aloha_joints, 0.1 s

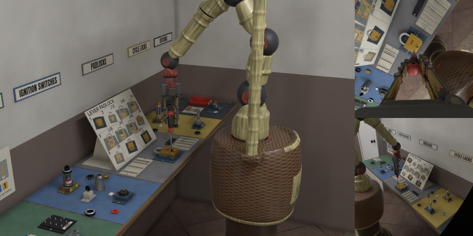R joints -1 -10 33 118 0 39 -125, 409 8 204, -1 0 -100, -81 -58 1, 31. Torso joints 258. Base. Camera -412 1736 892, 39 -86 -34, -91 -41 0
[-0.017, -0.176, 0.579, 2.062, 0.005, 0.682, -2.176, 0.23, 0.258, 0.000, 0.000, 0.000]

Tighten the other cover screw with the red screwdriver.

[-0.019, -0.175, 0.579, 2.062, 0.001, 0.683, -2.168, 0.16, 0.258, 0.000, 0.000, 0.000]
